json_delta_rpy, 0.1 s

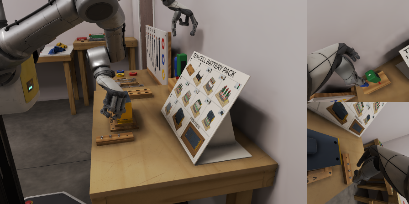R 425 -230 82, -29 -29 -91, 68 -74 2, 5, tips 17 35 122, 18 66 124, 7 46 80, -11 44 71. L 802 109 327, 1 3 -100, -100 -1 -1, 69, tips 12 -8 134, 26 -93 135, 7 -94 135, -11 -44 71. Base. Camera 419 -1038 448, 18 91 -36, 98 -21 -2

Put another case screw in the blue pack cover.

{"right": {"position": {"x": -2.7, "y": -6.9, "z": -10.2}, "rotation": {"roll": 0.0, "pitch": 0.3, "yaw": -0.6}}, "left": {"position": {"x": 0.0, "y": -0.4, "z": 0.0}, "rotation": {"roll": 0.1, "pitch": 0.1, "yaw": 0.0}}}
